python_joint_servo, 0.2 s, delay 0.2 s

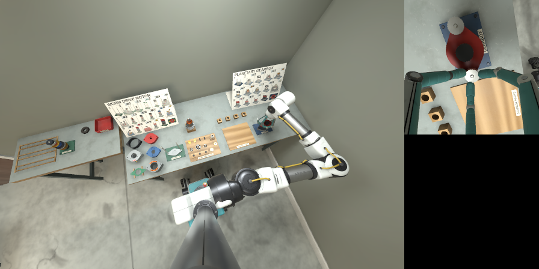R joints 94 104 -90 120 90 -90 -115, 348 -588 104, 0 0 -100, -65 76 0, 20, tips 0 -18 198, 14 12 199, -13 5 198. Torso joints 310. Base. Camera 85 -28 1009, 34 -11 -93, -33 -94 0
arm.servo_j([1.640, 1.816, -1.572, 2.087, 1.567, -1.570, -2.002])
arm.gripper.move(0.020)
arm.move_thumb(0.000, -0.018, 0.198)
arm.move_index(0.014, 0.012, 0.199)
arm.move_middle(-0.013, 0.005, 0.198)
torso.move(0.310)
base.move(0.000, 0.000, 0.000)

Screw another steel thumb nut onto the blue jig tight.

arm.servo_j([1.642, 1.818, -1.584, 2.084, 1.560, -1.560, -1.103])
arm.gripper.move(0.005)
arm.move_thumb(0.000, -0.008, 0.195)
arm.move_index(0.001, 0.001, 0.193)
arm.move_middle(0.000, 0.000, 0.194)
